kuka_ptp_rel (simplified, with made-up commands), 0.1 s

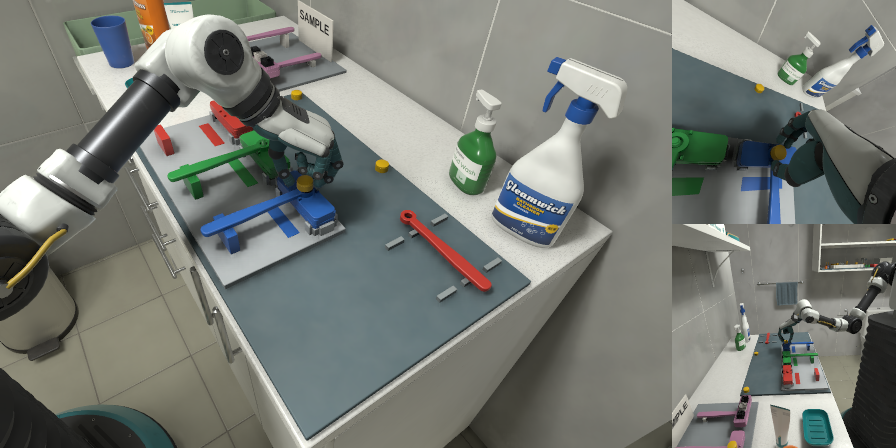R joints 31 -1 83 -26 -87 39, 571 -291 88, -1 1 -100, 72 -69 -1, 27, tips 15 26 124, 24 68 125, 6 68 125, -10 39 63, -21 39 56. Torso joints 449. Base. Camera 190 -593 485, 59 37 -71, 57 -82 4

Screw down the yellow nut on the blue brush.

PTP_REL {A1 -0.85, A2 2.87, A3 2.37, A4 8.99, A5 0.72, A6 -9.71}
SET_ring({ring_x 0.0, ring_y -0.1, ring_z 1.2})
SET_little({little_x -0.2, little_y -0.3, little_z 1.1})
